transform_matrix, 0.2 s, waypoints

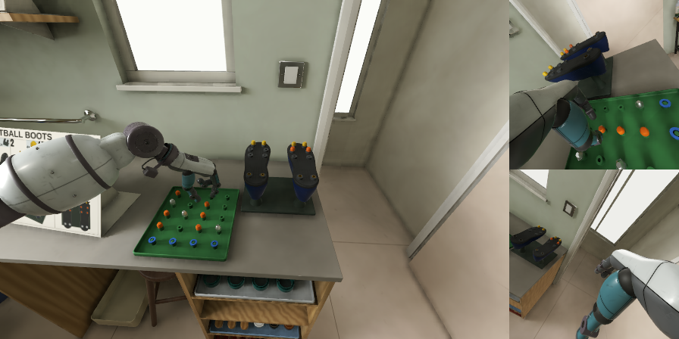R 469 -433 469, 0 0 -100, 100 0 0, 119, tips 21 -14 152, 30 130 154, 6 130 155. L 712 192 64, 1 -1 -100, -48 88 -1, 15, tips 21 -33 153, 23 -82 155, 9 -55 93. Base. Head 3 36. Camera 244 5 514, 81 4 -59, 5 -100 0
right matrix: -0.001 1.000 0.002 0.469 1.000 0.001 -0.002 -0.433 -0.002 0.002 -1.000 0.469; gripper: 0.119; thumb: 0.021 -0.014 0.152; index: 0.030 0.130 0.154; middle: 0.006 0.130 0.155
left matrix: -0.879 -0.476 0.005 0.712 -0.476 0.879 -0.013 0.192 0.002 -0.014 -1.000 0.064; gripper: 0.015; thumb: 0.021 -0.033 0.153; index: 0.023 -0.082 0.155; middle: 0.009 -0.055 0.093
base: 0.000 0.000 0.000
head: 0.053 0.628

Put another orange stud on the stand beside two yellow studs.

left matrix: -0.879 -0.477 0.006 0.711 -0.477 0.879 -0.012 0.192 0.001 -0.014 -1.000 0.062; thumb: 0.021 -0.034 0.153; middle: 0.009 -0.055 0.092
